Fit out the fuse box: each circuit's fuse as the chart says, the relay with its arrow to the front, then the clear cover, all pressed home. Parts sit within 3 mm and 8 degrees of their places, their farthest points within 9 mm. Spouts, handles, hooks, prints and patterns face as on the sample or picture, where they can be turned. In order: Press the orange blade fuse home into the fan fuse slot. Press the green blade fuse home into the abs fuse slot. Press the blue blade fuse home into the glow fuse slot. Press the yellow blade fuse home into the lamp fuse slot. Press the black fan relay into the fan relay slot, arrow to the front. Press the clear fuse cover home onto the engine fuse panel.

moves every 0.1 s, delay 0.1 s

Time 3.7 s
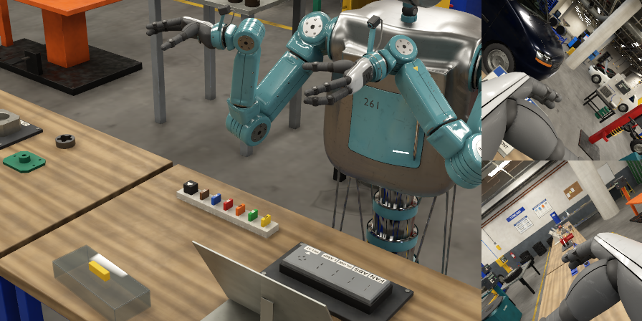C528 R446651685409518463462493592096t515488623i521606624m504606625e501715699 L531648611401510504503485599096t515512623i521394624m504394625e618686595

hold
Rm500498500
Ri498500500m500481499
Ri496500500m500456485
Ri495500500m501444462
Ri496500500m502456455
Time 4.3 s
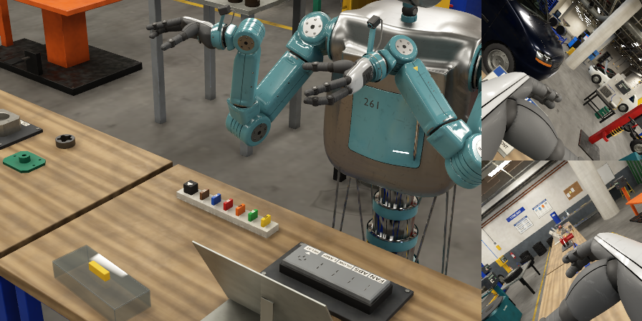C528 R446650685409518463462493592082t515488623i518606624m504564612e501715699 L531648611401510504503485599096t515512623i521394624m504394625e618686595

Rm502479467
Rm501495485
Rm501498493
Rm500500495
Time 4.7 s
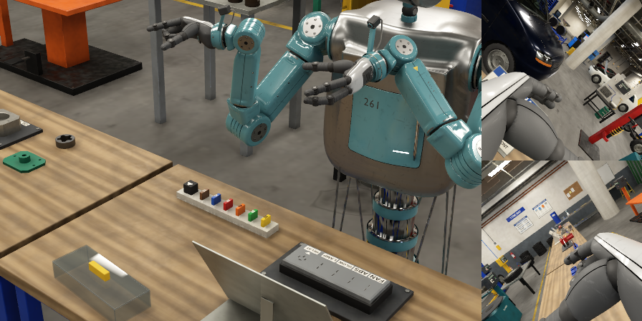C528 R446650685409518463462493592072t515488623i516605624m506544579e501715699 L531648611401510504503485599096t515512623i521394624m504394625e618686595

B501503497
B505512490
B511524481
B516534472
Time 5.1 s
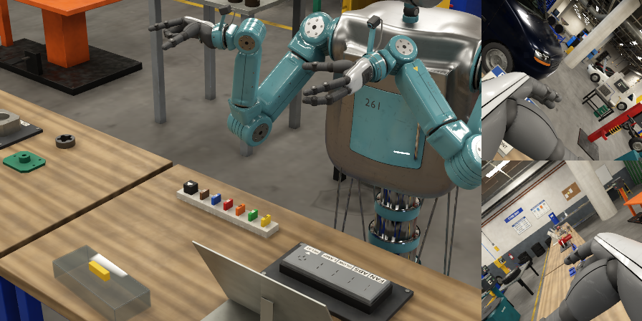C528 R448651686408518466464493593072t515488623i516605624m506544574e504715697 L531648610401510507506486599096t515512623i521394624m504394625e617686590

B520543465
B523550460
B525554456
B526555454
